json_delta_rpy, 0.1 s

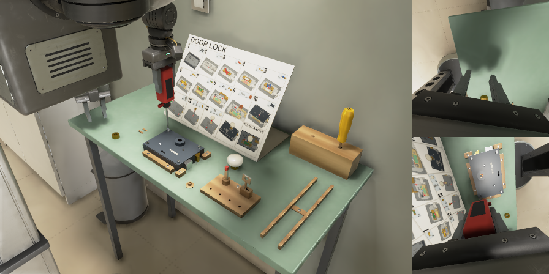R 429 71 199, 0 0 -100, -100 -1 0, 42. L 316 313 45, 0 0 -100, 94 -34 0, 41. Base. Camera -173 -649 659, 60 56 -57, 68 -74 0

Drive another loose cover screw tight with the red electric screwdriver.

{"right": {"position": {"x": 0.1, "y": 0.0, "z": -2.1}, "grip": 0.29}}
